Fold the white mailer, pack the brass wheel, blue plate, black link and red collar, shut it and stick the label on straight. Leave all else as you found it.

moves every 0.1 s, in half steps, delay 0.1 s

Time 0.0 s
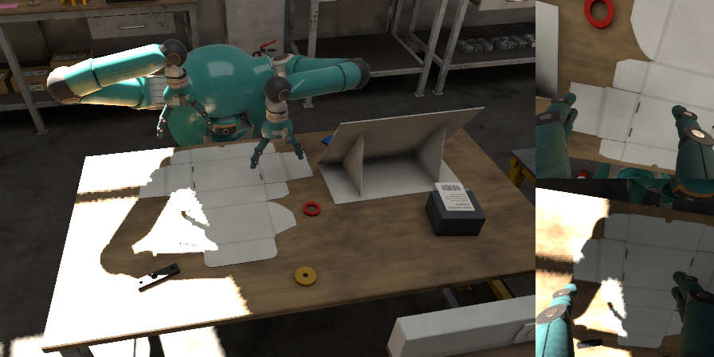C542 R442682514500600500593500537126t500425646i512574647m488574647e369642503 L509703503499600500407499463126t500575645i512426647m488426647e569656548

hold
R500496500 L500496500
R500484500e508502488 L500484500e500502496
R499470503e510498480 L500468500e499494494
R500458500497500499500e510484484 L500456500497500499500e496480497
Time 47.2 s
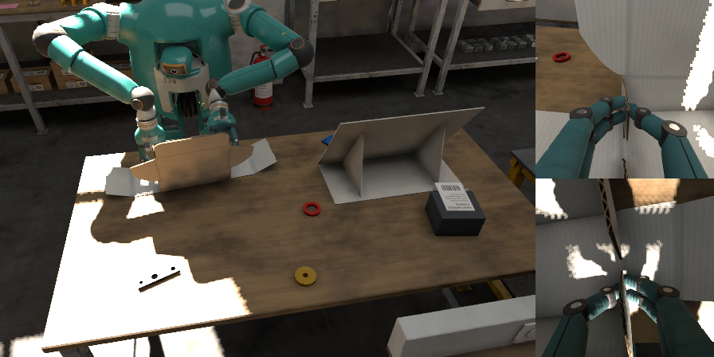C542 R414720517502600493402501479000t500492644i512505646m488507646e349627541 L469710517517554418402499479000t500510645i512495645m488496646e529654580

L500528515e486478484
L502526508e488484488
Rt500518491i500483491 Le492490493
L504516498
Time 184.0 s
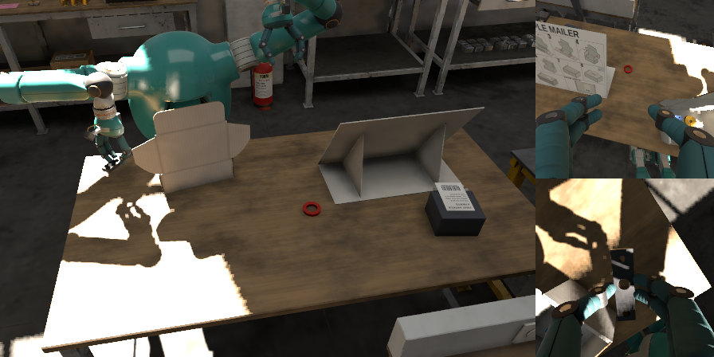C542 R392701502499600493408502538023t500479645i512519646m488519646e319651512 L515638539520582446407500464063t500541645i512461647m488461646e553632607

R603492540497462499500
R604490540497464499500e621494442
R604490538497464499500e625492455
R604492538497462499500e622490468
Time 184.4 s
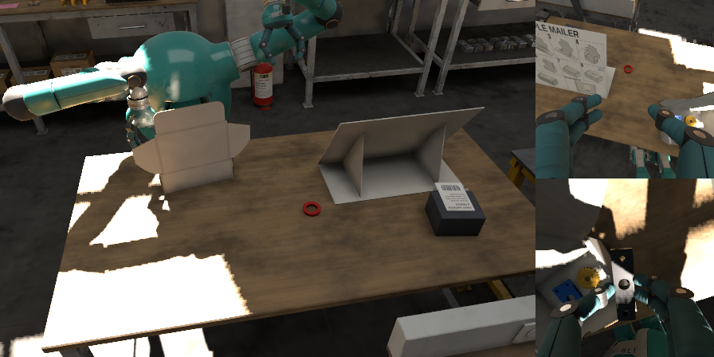C542 R415699511501600491401501510023t500479645i512519646m488519646e343651496 L515638539520582446407500464063t500541645i512461647m488461646e553632607

R604492538497462499500e620490479
R604490538497464499500
R598492536497466499500
R582494530497470499500
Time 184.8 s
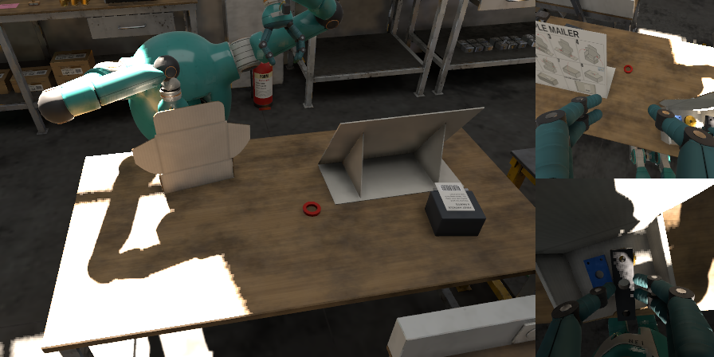C542 R437697519503599489402501483023t500479645i512519646m488519646e370649490 L515638539520582446407500464063t500541645i512461647m488461646e553632607

R561494522497478499500
R532496512500488500500
R509498505
R500498500
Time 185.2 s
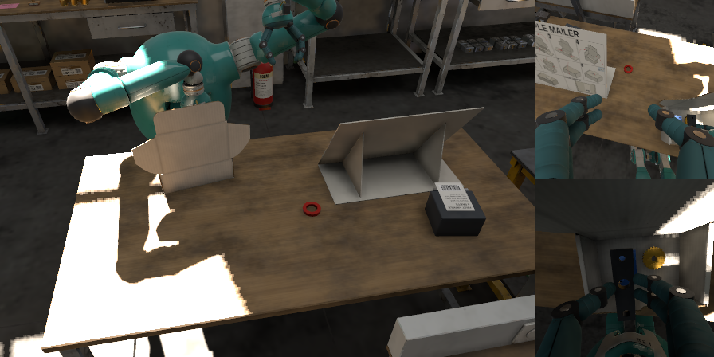C542 R451696524504599489406500466023t500479645i512519646m488519646e385649491 L515638539520582446407500464063t500541645i512461647m488461646e553632607

R500498500499500498500
hold
R500502500
R499522498
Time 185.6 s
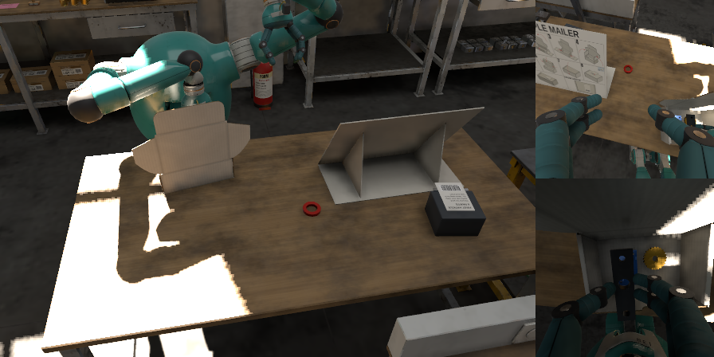C542 R451696524505599488406500466023t500479645i512519646m488519646e385649491 L515638539520582446407500464063t500541645i512461647m488461646e553633607

R497546495
R499566494
R499572494e498538492
R499566494500498500500e497534493
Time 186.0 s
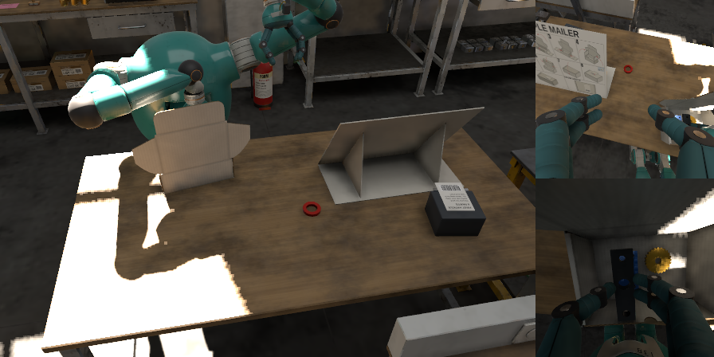C542 R451705523505599489406501466023t500479645i512519646m488519646e385654490 L515638539520582446407500464063t500541645i512461647m488461646e553633607

R500554496e497528495
R501542497
R501530497
R501514497
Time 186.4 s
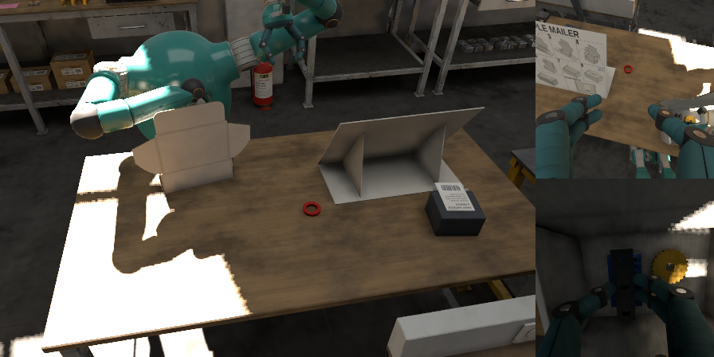C542 R451718522505599489406501465023t500479645i512519646m488519646e384661488 L515638539520582446407500464063t500541645i512461647m488461646e553632608

hold
R500500500
hold
R500502500t500511496i500490497m500492498 L500502496t500504500i500496500m500495500
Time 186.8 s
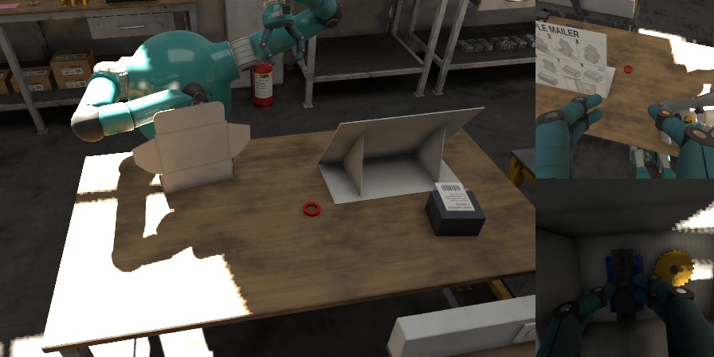C542 R451720522505599489406501465023t500479645i512519646m488519646e384662488 L515638539520582446407500464063t500541645i512461647m488461646e553632608

Rt500504499i500497499m500497499 L500518480504506500500t500505500i500495500
R500502500t500499500i500501500m500501500 L499536461511512499500
Rt500498500i500502500m500502500 L498554439515516500500
Rt500497500i500504500m500504500 L497568422518520500500
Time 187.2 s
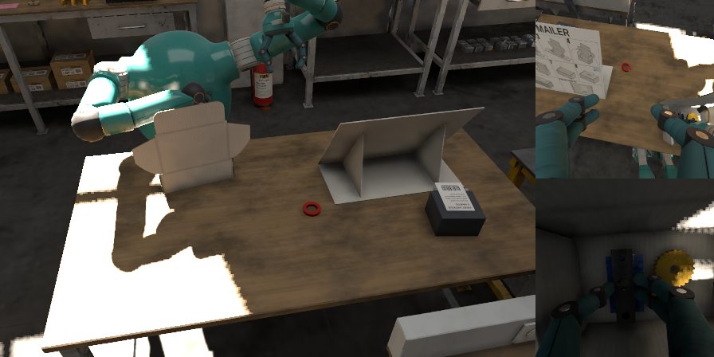C542 R451720522505599489406501465026t500477646i512520647m488520646e385662488 L515644533518584449405502470071t500545645i512457647m488457646e553633605

Rt500497500i500505500m500505501 L496574416521522501500m500499500
R500498500t500496500i500505500m500506501 L497574413520522500500
R498478501t500498500m500507501 L498576415520522500500
R497452504 L503576417520522500500e487516433
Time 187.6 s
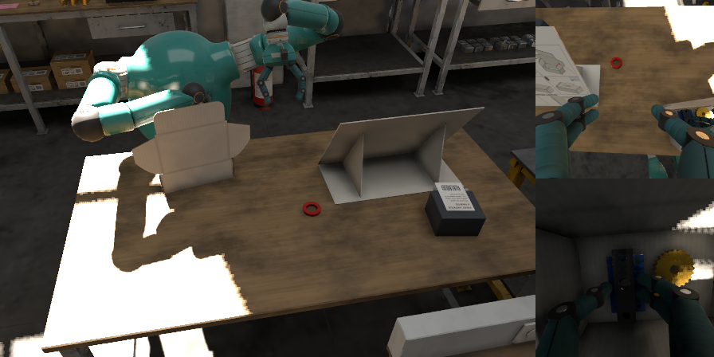C542 R451720522505599489406500465034t500473646i512525647m488524646e385662488 L514660515511591461401505486072t500545645i512456646m488456646e552635592

R496430506m500501500 L513576419520524500500e486518436
R497418508 L524576423520524500500
R499412507 L535576424520522500500
R497416508 L543578427520522500500
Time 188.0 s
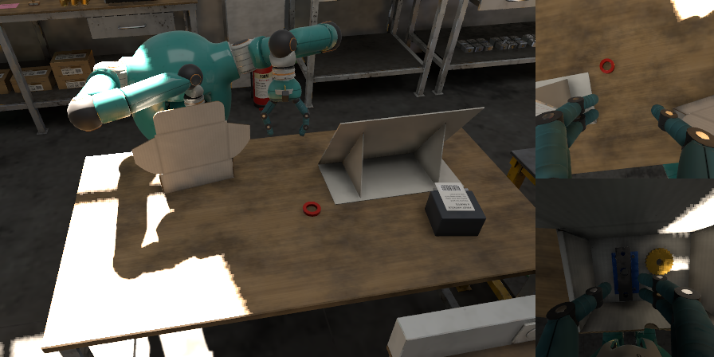C542 R450704523505599488406501465036t500473646i512526647m488527647e384654490 L517677498505597475400506504072t500546645i512456646m488456646e549640578

R496430506 L549576431520522500500
R497448504 L552576432520522500500
R499472503 L550572432520522500500
R500490500 L547568434518522500500
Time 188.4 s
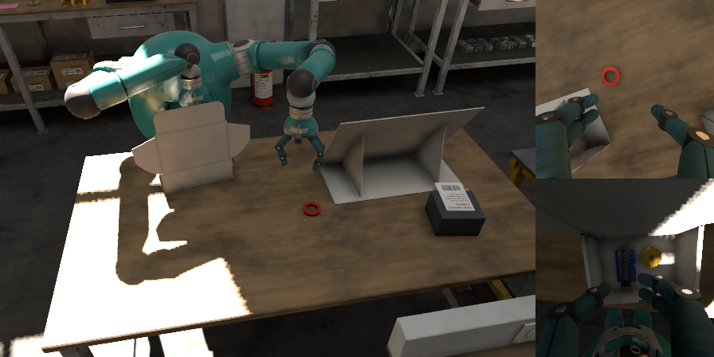C542 R450690524505599488406501465036t500473646i512526647m488527647e384646492 L527694483502599490402504521072t500546645i512456646m488456646e543648563

L537556447513518500500
L527540463510512498500
L514518482
L504504494
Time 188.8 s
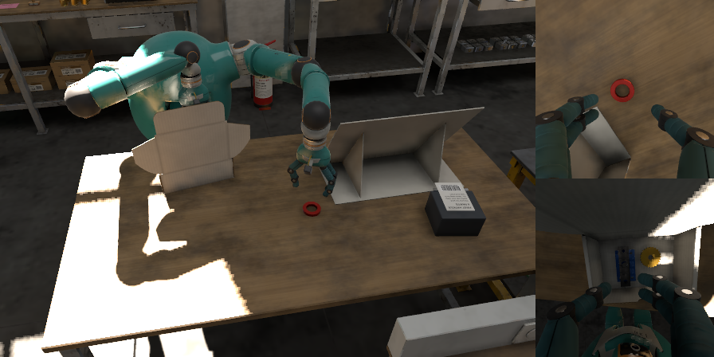C542 R450690524505599489406500465036t500473646i512526647m488527647e384646492 L534705473501600500405501533072t500546645i512456646m488456646e532656548

hold
hold
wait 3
L498498501
hold
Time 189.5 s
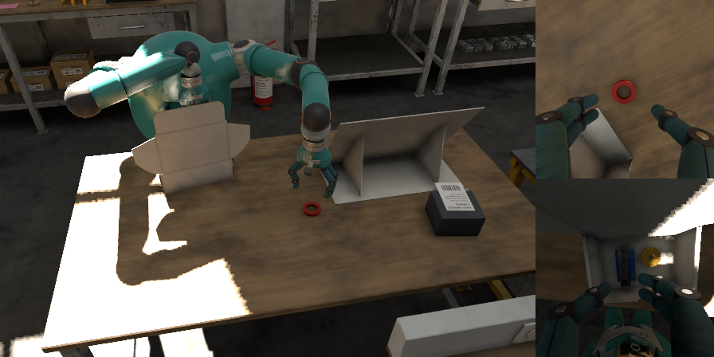C542 R450690524505599489406500465036t500473646i512526647m488527647e384646492 L534705473502600499405502533072t500546645i512456646m488456646e531656547

hold
hold
L503520501
L504542500
L505560502
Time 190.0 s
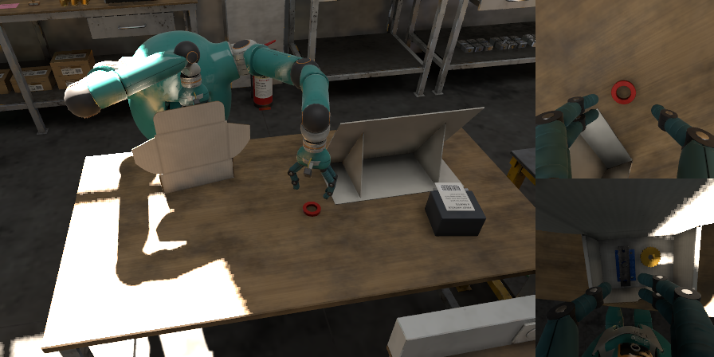C542 R450690524505599489406501465036t500473646i512526647m488527647e384646492 L534707473502600499406502533072t500546645i512456646m488456646e531656548

L505564502
L505560502
L503550501
L500538500
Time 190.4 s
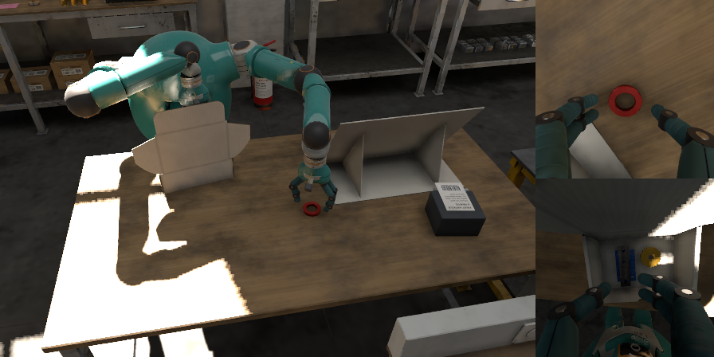C542 R450690524505599489406500465036t500473646i512526647m488527647e384646492 L535720473502600500405502532072t500546645i512456646m488456646e534663548

L500528500
L499514498
hold
L500506500500502500500t500500501
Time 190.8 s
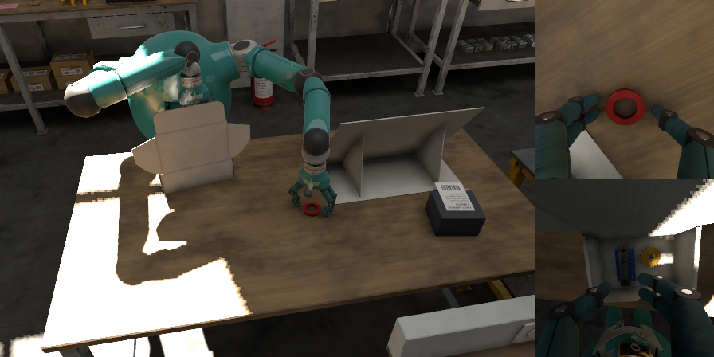C542 R450690525505599488406500465036t500473646i512526647m488527647e384646492 L535724473502600499405502533072t500545645i512456646m488456646e534665548

hold
L500506500
Lt500496500i500504500m500504500
L500504500t500495500i500505500m500505500
L500502500i500505500m500505500
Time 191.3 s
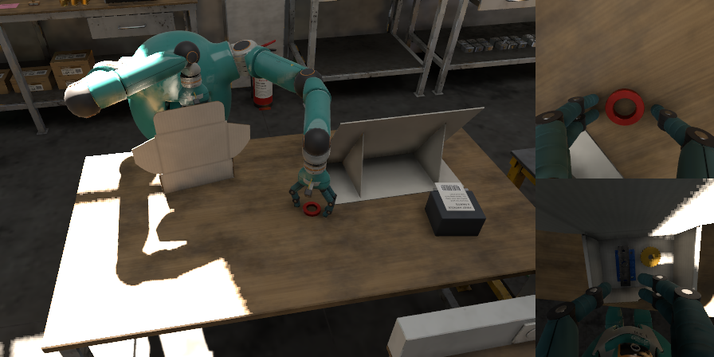C542 R450690525505599489406500465036t500473646i512526647m488527647e384646492 L535724473501600499406501533070t500545645i512457646m488457646e534665548

Lt500495500i500505500m500505500
Lt500495500i500505500m500505500
Lt500495500i500505500m500505500
Lt500495500i500505500m500505500
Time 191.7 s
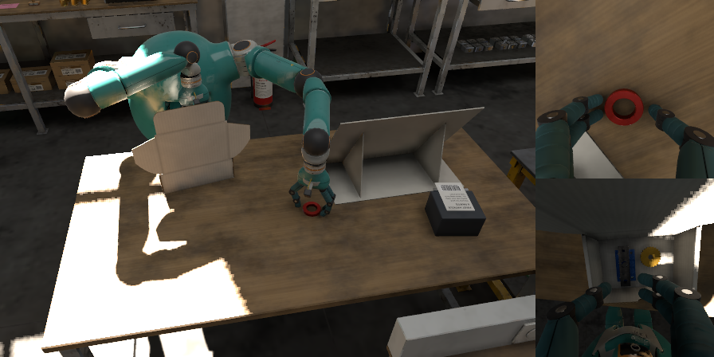C542 R450690524505599489406500465036t500473646i512526647m488527647e384646492 L535724473501600499406501533061t500541645i512463646m488463646e534665549

Lt500495500i500505500m500505500
Lt500495500i500505500m500505500
Lt500495500i500505500m500505500
Lt500495500i500505500m500505500
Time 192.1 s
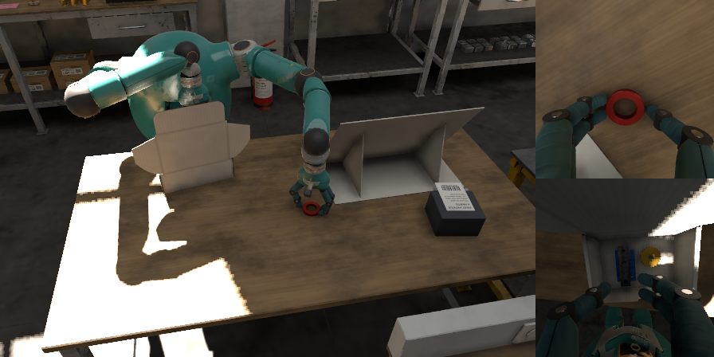C542 R450690525505599489406500465036t500473646i512526647m488527647e384646492 L535724473501600499406501533052t500537645i512468647m488469647e534665549

Lt500495500i500505500m500505500
Lt500499500i500501500m500501500
Lt500494499i500504499m500504499
Lt500487498i500508498m500508498
Lt500483496i500511497m500511497
hold
R497500499 L502498499t500483496i500512497m500512497
R477494489 L502478499
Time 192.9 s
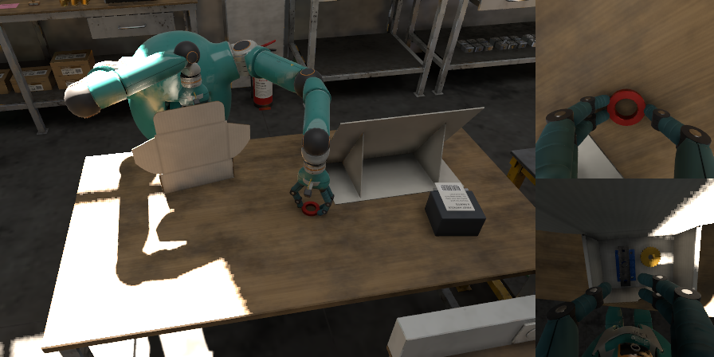C542 R450690524505599489406500465036t500473646i512526647m488527647e384646492 L535724473501600499406501533045t500534645i512472646m488472646e534665549

R451486476 L499452503t500484497
R423478463497500499500e409492498 L494426507500498500500
R406476454 L491416518e505450515
R402480451496500500500 L481434544500494500500
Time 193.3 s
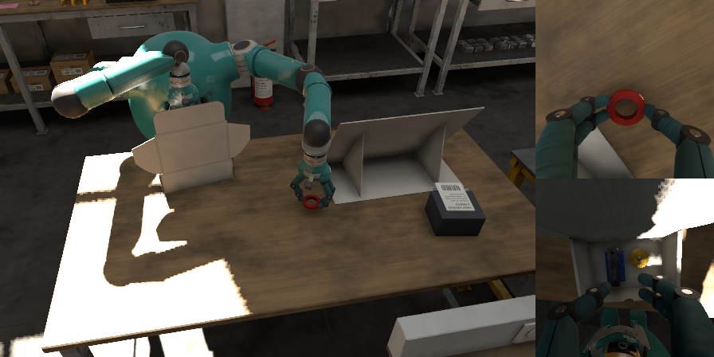C542 R440687520505599488406501465036t500473646i512526647m488527647e372645491 L535715474501600499406502533045t500534645i512472646m488472646e534661549

R406484454496498500500 L470460573500490500500
R403488453496498500500 L464478594501486502500
R398490451 L459482601501486502500
R395490450496500500500 L457484602501486502500
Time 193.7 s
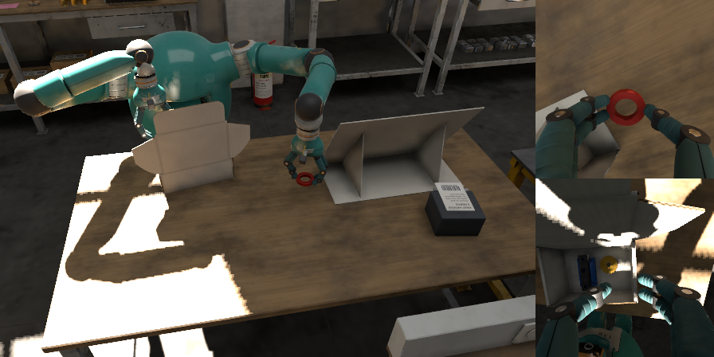C542 R419684509507599485407501464036t500473646i512526647m488527647e346647496 L530705488502600499404502527045t500534645i512472646m488472646e544653561

R396490447 L457484602502486504500
R397490449496500500500 L458484604502484504500
R400490452 L458484604501484502500e525482572
R417490459496500502500 L457484602501486502500e520480570
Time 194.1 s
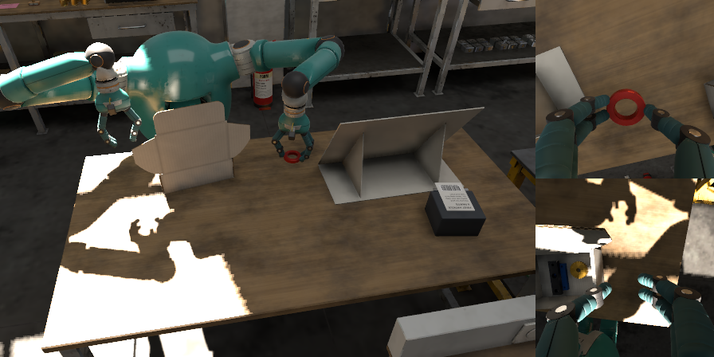C542 R396682498508598483407501464036t500473646i512526647m488527647e321649510 L521701510501600499401501516045t500534645i512472646m488472646e553650578

R439492469 L457484602502486504500e516484568
R467496482 L453484597502486504500e513488560
R489500494498500501500 L446488592502484504500e507488548
L426490568501482502500
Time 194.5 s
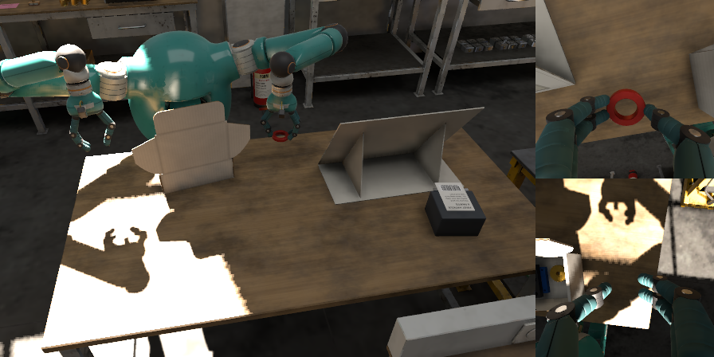C542 R383680492507598481407500464036t500473646i512526647m488527647e311649522 L512698531500600498400500506045t500534645i512472646m488472646e557646592

R500500500 L406492539499482503500
R499502498 L395498507501484502500
L394502481502484504500e460478404
L394504468500486504500e448478398
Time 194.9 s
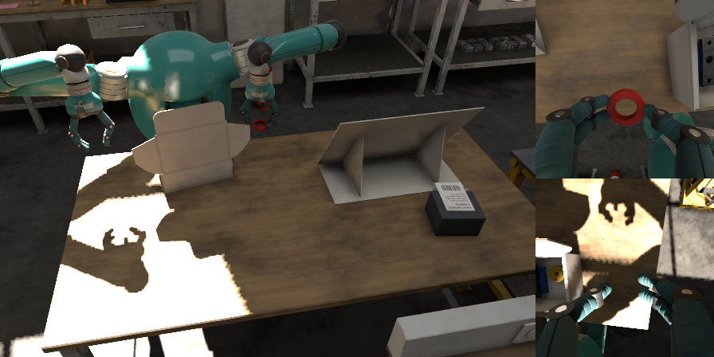C542 R383680492507598480407500464036t500473646i512526647m488527647e310648522 L493696541499600498400499493045t500534645i512472646m488472646e554643587

L396504467499486503500e438478401
L394504468499486503500e431482404
L394504466499486503500e424482412
L395506465499486503500e416482420
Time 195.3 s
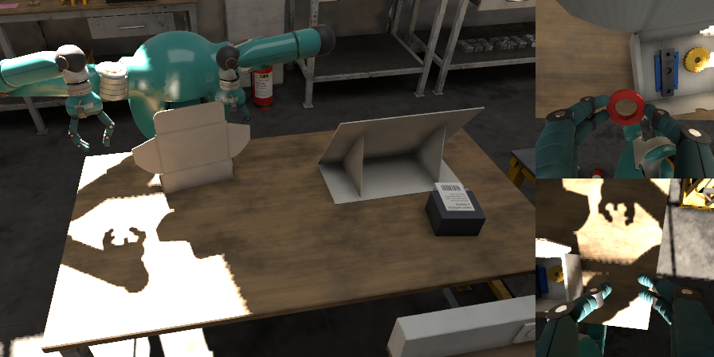C542 R383680492507598480407499464036t500473646i512526647m488527647e311649522 L470697535497600498402497483045t500534645i512472646m488472646e541638565

L396504467498484501500
L396504467499486503500
L398506466499486503500
L411504471499488503500
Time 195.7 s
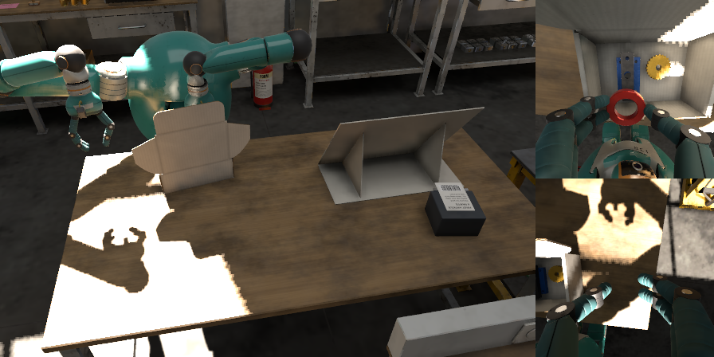C542 R383680492507598480407499464036t500473646i512526647m488527647e311649522 L447698528497600498404496472045t500534645i512472646m488472646e521635549

L431502479498490501500
L462500489e464492488
L487500495
L500500500499500503500
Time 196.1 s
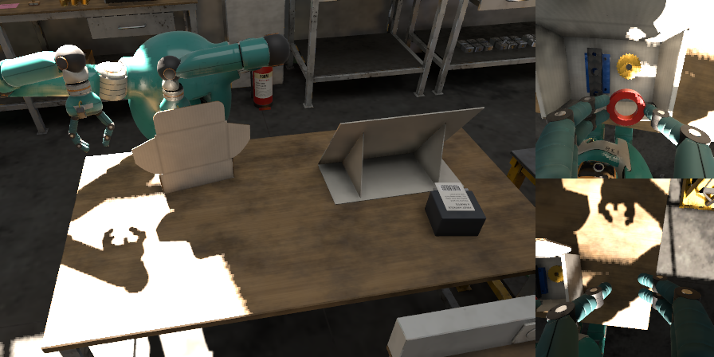C542 R382680492507598481407500464036t500473646i512526647m488527647e311649522 L432699523497600497406496465045t500534645i512472646m488472646e507634542

hold
L500500500
L497518499
L496544497
